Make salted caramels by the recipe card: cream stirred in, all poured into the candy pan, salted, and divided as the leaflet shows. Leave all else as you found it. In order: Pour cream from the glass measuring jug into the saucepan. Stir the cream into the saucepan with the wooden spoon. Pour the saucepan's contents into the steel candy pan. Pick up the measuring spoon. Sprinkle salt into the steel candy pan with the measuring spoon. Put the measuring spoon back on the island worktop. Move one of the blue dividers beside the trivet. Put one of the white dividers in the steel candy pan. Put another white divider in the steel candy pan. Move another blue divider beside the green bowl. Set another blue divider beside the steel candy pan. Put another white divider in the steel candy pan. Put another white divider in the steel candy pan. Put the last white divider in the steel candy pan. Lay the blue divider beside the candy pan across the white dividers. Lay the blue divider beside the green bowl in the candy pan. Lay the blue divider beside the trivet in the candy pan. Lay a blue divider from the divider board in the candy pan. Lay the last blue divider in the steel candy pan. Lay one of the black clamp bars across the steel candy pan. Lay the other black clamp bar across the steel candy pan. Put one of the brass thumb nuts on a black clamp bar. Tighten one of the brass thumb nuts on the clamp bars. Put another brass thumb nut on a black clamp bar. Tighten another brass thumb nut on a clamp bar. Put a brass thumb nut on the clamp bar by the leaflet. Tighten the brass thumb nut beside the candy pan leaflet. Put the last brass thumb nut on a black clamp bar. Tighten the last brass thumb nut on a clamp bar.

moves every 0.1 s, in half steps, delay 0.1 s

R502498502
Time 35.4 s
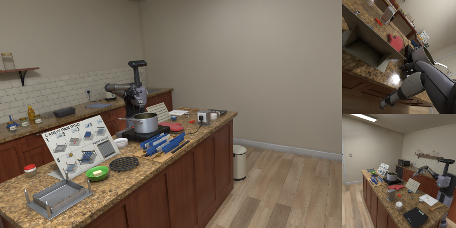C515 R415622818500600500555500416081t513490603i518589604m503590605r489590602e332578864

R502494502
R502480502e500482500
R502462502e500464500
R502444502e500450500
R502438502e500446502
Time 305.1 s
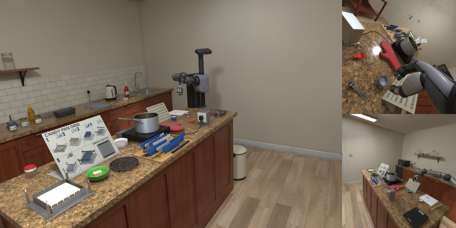C515 R518603825498600499450498414021t512522605i520556605m505556605r492534556e510569920

hold
hold
hold
hold
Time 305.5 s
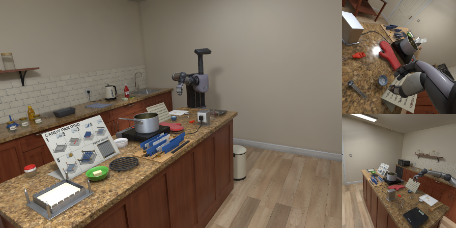C515 R517602826499600499450498414021t512522605i520556605m505556605r492534556e510569919

hold
hold
R502540502
R502582500
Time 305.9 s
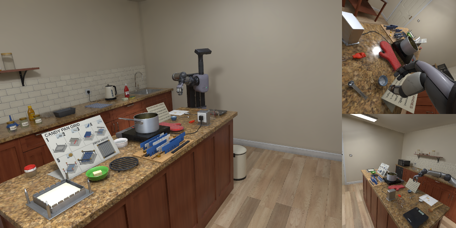C515 R517602825499600499450498414021t512522605i520556605m505556605r492534556e510569919

R500614500
R500618500500500498500
R500618502
R500616504502500498500
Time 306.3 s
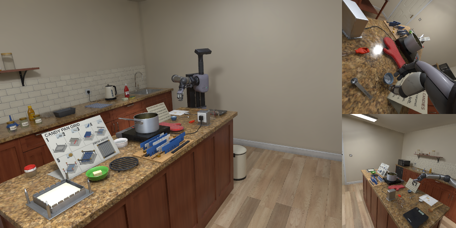C515 R517619825499600499450498414021t512522605i520556605m505556605r492534556e508574919

R502612502
R502602502500500498500e508526485
R502572502e503524490
R500540502
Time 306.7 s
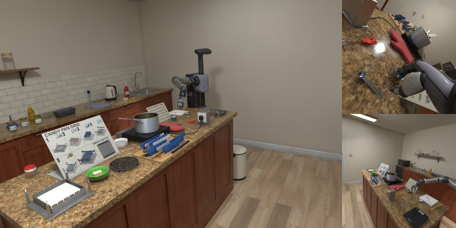C515 R517640825499600500450500414021t512522605i520556605m505556605r492534556e509578917

hold
hold
hold
R500524500
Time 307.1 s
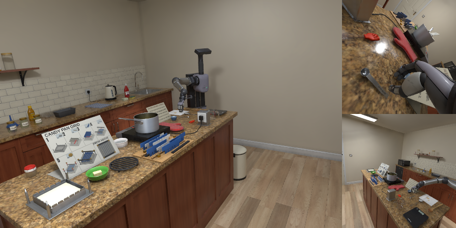C515 R517645825500600500450500414021t512522605i520556605m505556605r492534556e509580916

R496548498
R494562497
R494558497
R498544500
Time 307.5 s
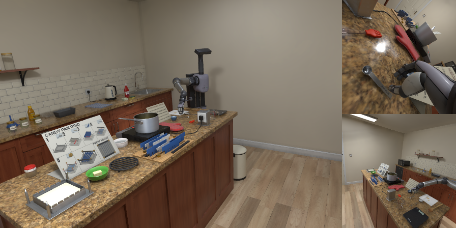C515 R516652825500600500450500414021t512522605i520556605m505556605r492534556e511581914

R500532502
R502520504500502500500
R502516504
R503510506
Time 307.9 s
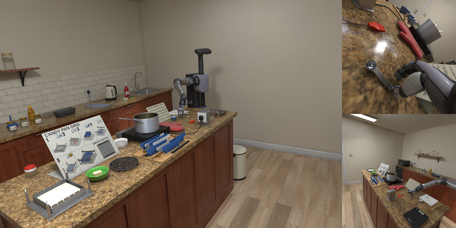C515 R516659824500600500449500414022t512522605i520556605m505556605r492534556e513583912

R505510509
R505510511502500498500t501499500
R507508511504500498500t501498500
R507506513506500497500t502498500
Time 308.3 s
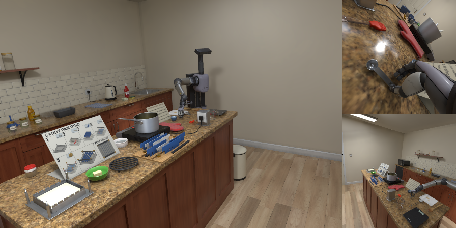C515 R516660826500600500449500414020t512524604i520556605m505556605r492534556e513583912

R508504515511498495500t502498500
R510504517513498493500
R510504517513500493500t500500501i500498500
R509506513509500495500t499501500i500497500
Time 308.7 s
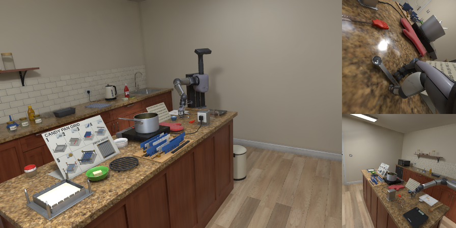C515 R518660827503600505450506414024t514521604i520559605m505557605r492534556e513583913

Rt499501500i500496500
hold
Ri500495500
Ri500494499
